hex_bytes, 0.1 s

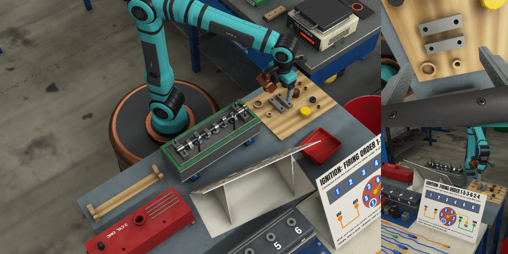R 251 1440 1195, 0 100 -1, 57 -1 -82, 94. Camera 1553, -6 81 58, 100 7 0

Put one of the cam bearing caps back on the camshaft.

84480C899800800800243
